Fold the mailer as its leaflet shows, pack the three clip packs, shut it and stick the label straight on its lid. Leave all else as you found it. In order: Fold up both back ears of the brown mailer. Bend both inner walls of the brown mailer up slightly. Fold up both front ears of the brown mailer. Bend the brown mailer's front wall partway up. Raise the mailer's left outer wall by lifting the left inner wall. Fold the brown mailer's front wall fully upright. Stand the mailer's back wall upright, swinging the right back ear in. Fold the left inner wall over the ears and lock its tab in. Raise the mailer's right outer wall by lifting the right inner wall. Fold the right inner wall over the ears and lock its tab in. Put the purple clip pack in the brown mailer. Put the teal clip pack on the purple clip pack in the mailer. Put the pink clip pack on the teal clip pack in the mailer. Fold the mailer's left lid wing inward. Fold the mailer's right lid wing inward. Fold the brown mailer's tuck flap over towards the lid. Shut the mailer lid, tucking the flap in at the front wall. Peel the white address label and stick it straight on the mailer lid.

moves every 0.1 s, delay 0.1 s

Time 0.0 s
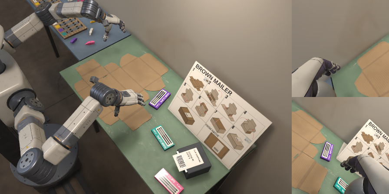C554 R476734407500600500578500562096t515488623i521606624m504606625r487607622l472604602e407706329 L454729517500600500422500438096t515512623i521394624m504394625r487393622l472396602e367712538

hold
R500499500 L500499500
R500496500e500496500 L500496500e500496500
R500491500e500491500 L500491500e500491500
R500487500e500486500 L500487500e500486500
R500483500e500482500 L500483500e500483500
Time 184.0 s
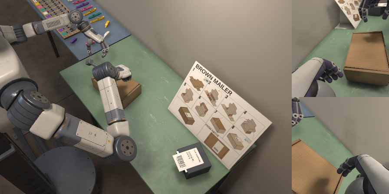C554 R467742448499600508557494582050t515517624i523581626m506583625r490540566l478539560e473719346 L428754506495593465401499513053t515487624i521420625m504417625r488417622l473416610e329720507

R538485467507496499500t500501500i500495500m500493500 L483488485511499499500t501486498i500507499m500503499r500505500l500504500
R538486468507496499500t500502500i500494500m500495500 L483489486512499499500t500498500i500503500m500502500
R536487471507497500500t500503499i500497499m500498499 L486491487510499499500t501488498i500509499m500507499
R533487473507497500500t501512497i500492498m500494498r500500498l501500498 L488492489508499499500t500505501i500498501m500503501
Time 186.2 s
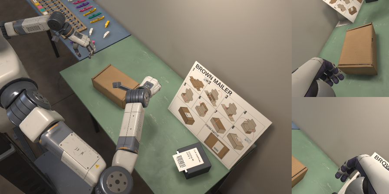C554 R497730426500595531547472584029t515525625i523569625m506569625r490540566l479539560e473690308 L415746496499600495400500509040t515480625i521426625m504426625r488425622l473423609e311715507

R500495515510500498500e491526505
R503494514512501497500e488529505
R505494511514503496500e483533504
R508495506514505496500e477537503
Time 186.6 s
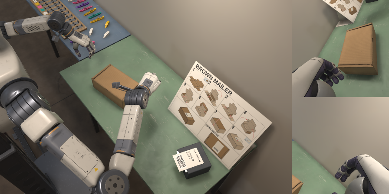C554 R498727433504589546546457578029t515525625i523569625m506569625r490540566l479539560e469701310 L415746496499600495400500509040t515480625i521426625m504426625r488425622l473423609e311715507

R513497499514508496500e470538502
R518500489514511496500e464538500
R522504478512513495500e457537497
R525510466510516495500e451533496
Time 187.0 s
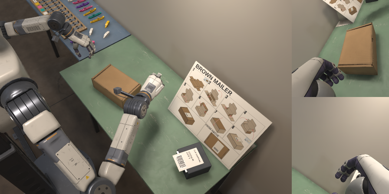C554 R503726432514578561551442563029t515525625i523569625m506569625r490540566l479539560e457717311 L415746496499600495400500509040t515480625i521426625m504426625r488425622l473423609e311715507

R525515454507518495500e446528494
R523520443504520495500e444523493
R520524434501521494500e442518492
R515526427498520495500e442512493
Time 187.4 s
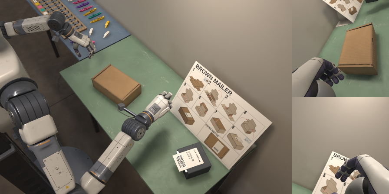C554 R517733409540569561561431538029t515525625i523569625m506569625r490540566l479539560e435729308 L415746496499600495400500509040t515480625i521426625m504426625r488425622l473423609e311715507

R509525425495519495500e444506494
R503523426493518496500e449501495
R498521430492516496500e454498496
R495516438492514497500e461496497
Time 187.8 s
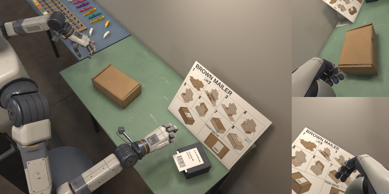C554 R521743375559569542565429526029t515525625i523569625m506569625r490540566l479539560e411731304 L415746496500600495400500509040t515480625i521426625m504426625r488425622l473423609e311715507

R494512449492511498500e469496498
R494509462494508499500
R495506476496505499500
R498502489
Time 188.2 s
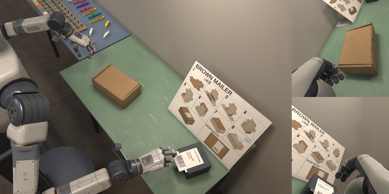C554 R518748354566571526567429524029t515525625i523569625m506569625r490540566l479539560e397729302 L415746496499600495400500509040t515480625i521426625m504426625r488425622l473423609e311715507

hold
hold
hold
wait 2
R500500501
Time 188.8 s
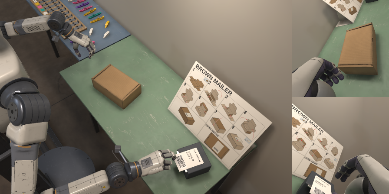C554 R518748353566571524566429524029t515525625i523569625m506569625r490540566l479539560e395728302 L415746496499600495400500509040t515480625i521426625m504426625r488425622l473423609e311715507

hold
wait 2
R501508500501501495500
R503519499503501490500
R504531500505501484500
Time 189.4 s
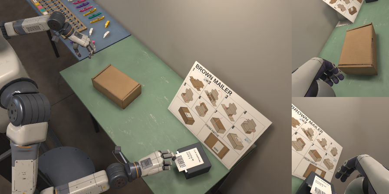C554 R519751353570567525563426523029t515525625i523569625m506569625r490540566l479539560e394730304 L415746496499600495400500509040t515480625i521426625m504426625r488425622l473423609e311715507

R505538501507501481500
R511534504506501483500
R518523506504501488500
R520512507502500494500
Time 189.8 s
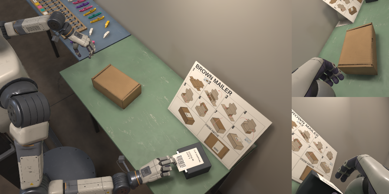C554 R522763353583548528545412515029t515525625i523569625m506569625r490540566l479539560e395740318 L415746496499600495400500509040t515480625i521426625m504426625r488425622l473423609e311715507

R517504505
R513500504
R509500503
hold
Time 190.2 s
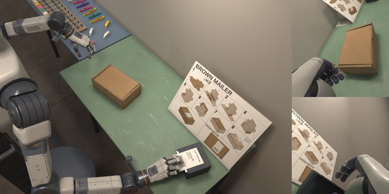C554 R530766356586542529540409514029t515525625i523569625m506569625r490540566l479539560e404743323 L415746496499600495400500509040t515480625i521426625m504426625r488425622l473423609e311715507

R501500500
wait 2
R500500500
Rt500506500i500495500m500496500
hold
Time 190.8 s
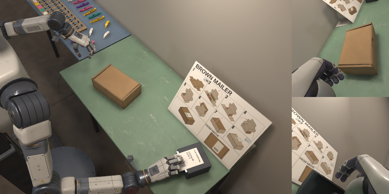C554 R531766356586543529540410514029t515525625i523569625m506569625r490540566l479539560e405743323 L415746496499600495400500509040t515480625i521426625m504426625r488425622l473423609e311715507

Rt500506500i500495500m500496500
Rt500505500i500495500m500496500
Rt500505500i500495500m500496500
Rt500505500i500495500m500496500
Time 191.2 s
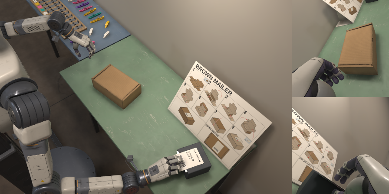C554 R531766356586543529540410514016t515532625i523562625m506564625r490540566l479539560e405743323 L415746496499600495400500509040t515480625i521426625m504426625r488425622l473423609e311715507

Rt500505500i500495500m500496500
Rt500505500i500495500m500496500
Rt500505500i500495500m500496500
Rt500505500i500494500m500496500
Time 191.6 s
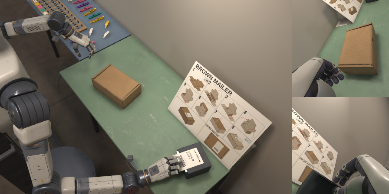C554 R531766356586543529540410514004t515538625i524556626m506559625r490540566l479539560e405743323 L415746496499600495400500509040t515480625i521426625m504426625r488425622l473423609e311715507

Rt500504499i500500499m500495500
Rt500501499i500500499m500495500
Rt500502499i500498499m500500499
Rt501508497i499492498m500498498r500500499l500500499
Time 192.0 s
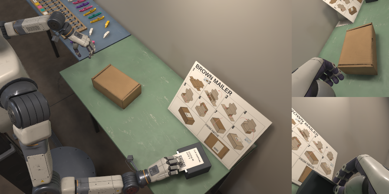C554 R531766356586542529540409514001t515540625i524556626m506555626r490540566l479539560e405743323 L415746496499600495400500509040t515480625i521426625m504426625r488425622l473423609e311715507

Rt501515495i498490497m500495497r500500497l500500497
Rt502518493i497488496m499492497l501500497
Rr500500497
Rt502516494r500500497l501501497
